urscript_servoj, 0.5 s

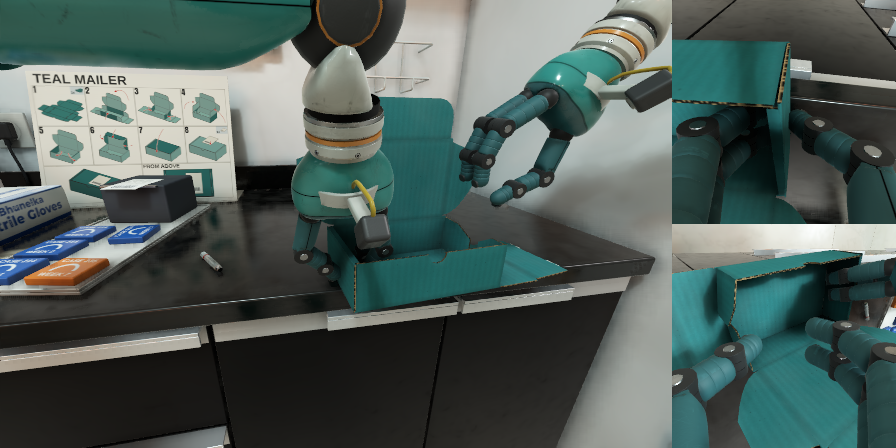R joints 69 70 -47 93 115 -76 -66, 498 -202 119, 0 59 -81, -18 80 58, 32, tips 0 -25 145, 12 24 147, -12 24 147. L joints 90 30 -73 101 62 -87 8, 473 -30 27, 34 -3 -94, -13 99 -8, 3, tips 0 11 145, 12 -10 146, -12 -9 144. Torso joints 470. Base. Head -3 20. Camera 200 -6 182, 94 -5 -34, -6 -100 0
servoj([1.2109, 1.2278, -0.8192, 1.6169, 2.0087, -1.3256, -1.1531]) # right
rq_move(190) # right
set_thumb([0.000, -0.025, 0.145]) # right
set_index([0.012, 0.024, 0.147]) # right
set_middle([-0.012, 0.024, 0.147]) # right
servoj([1.5690, 0.5211, -1.2805, 1.7607, 1.0877, -1.5113, 0.1383]) # left
rq_move(250) # left
set_thumb([0.000, 0.011, 0.145]) # left
set_index([0.012, -0.010, 0.146]) # left
set_middle([-0.012, -0.009, 0.144]) # left
set_torso([0.470])
set_base([0.000, 0.000, 0.0000])
set_head([-0.0582, 0.3511])

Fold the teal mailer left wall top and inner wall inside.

servoj([1.2149, 1.2237, -0.8232, 1.6144, 2.0059, -1.3289, -1.1489]) # right
rq_move(191) # right
set_index([0.012, 0.025, 0.147]) # right
set_middle([-0.012, 0.023, 0.147]) # right
servoj([1.5804, 0.5081, -1.2633, 1.7347, 1.1223, -1.5272, 0.1387]) # left
rq_move(223) # left
set_thumb([0.000, 0.019, 0.144]) # left
set_index([0.012, -0.020, 0.146]) # left
set_middle([-0.012, -0.019, 0.145]) # left
set_base([0.000, 0.000, -0.0001])
